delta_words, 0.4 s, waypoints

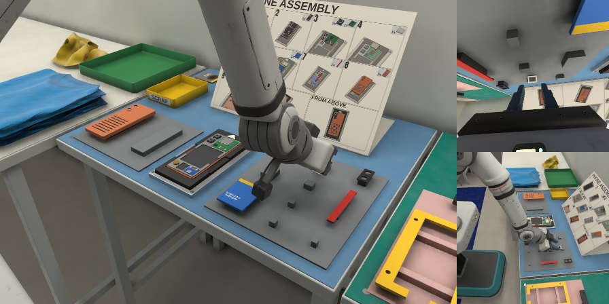R 154 407 595, 46 66 60, -78 -2 63, 34. Base. Camera 450, -1 54 84, 100 2 0

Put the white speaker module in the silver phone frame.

R right 14 down 24 away 15 cw 2 B500500500
